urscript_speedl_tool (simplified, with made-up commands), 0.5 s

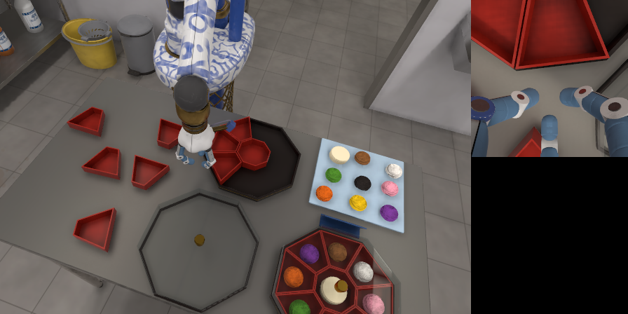R -54 685 454, 3 100 2, -20 3 -98, 26, tips 0 -21 146, 18 10 147, -18 11 147. Base. Camera 757, 6 83 56, 100 -7 0

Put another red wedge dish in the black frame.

speedl(in_tool([-0.225, 0.027, 0.004, -0.06, -0.03, 0.15]), a=5)
rq_move(209)
set_thumb([0.000, 0.000, 0.000])
set_index([0.000, 0.000, 0.000])
set_middle([0.000, 0.000, 0.000])
set_base([0.000, 0.000, 0.000])
